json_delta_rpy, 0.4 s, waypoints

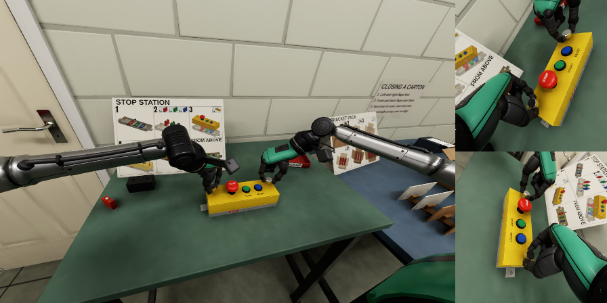R 450 -317 956, 0 -1 -100, 54 84 0, 6, tips 15 32 124, 15 63 125, 6 44 65, -10 41 58, -21 40 52. L 475 -127 956, -1 0 -100, -72 69 1, 5, tips 14 -33 124, 20 -63 125, 6 -44 64, -10 -41 57, -21 -41 52. Base. Camera 152 -34 1298, 78 -33 -53, -36 -93 5

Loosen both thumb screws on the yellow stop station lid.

{"right": {"position": {"x": -1.2, "y": 2.1, "z": 0.6}, "rotation": {"roll": 0.0, "pitch": 0.0, "yaw": 50.1}, "grip": 0.00, "thumb": {"thumb_x": 2.5, "thumb_y": 20.4, "thumb_z": -7.5}, "index": {"index_x": 3.9, "index_y": -22.8, "index_z": -9.0}, "middle": {"middle_x": 0.0, "middle_y": 0.5, "middle_z": -1.8}, "ring": {"ring_x": -1.0, "ring_y": 1.1, "ring_z": -1.4}, "little": {"little_x": 0.0, "little_y": 1.0, "little_z": -1.3}}, "left": {"position": {"x": 0.1, "y": 1.1, "z": -1.3}, "rotation": {"roll": 0.4, "pitch": -0.3, "yaw": 49.8}, "grip": 0.00, "thumb": {"thumb_x": 6.7, "thumb_y": -20.9, "thumb_z": -7.7}, "index": {"index_x": 0.2, "index_y": 22.8, "index_z": -9.3}, "middle": {"middle_x": 0.0, "middle_y": -1.0, "middle_z": -1.6}, "ring": {"ring_x": -0.6, "ring_y": -2.5, "ring_z": -1.3}, "little": {"little_x": 0.2, "little_y": -0.4, "little_z": -0.3}}, "base": {"forward": -0.1, "left": 0.0, "turn_left": 0.0}}
